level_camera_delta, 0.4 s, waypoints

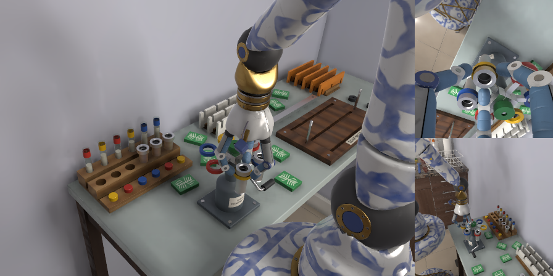R 98 482 577, 1 100 1, -70 0 71, 37, tips 0 -26 147, 24 13 147, -22 13 146. Base. Camera 653, 3 58 81, 100 -5 0

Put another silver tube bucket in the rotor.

R499486500500500500502t500499500i500500500m498501501 B500500500
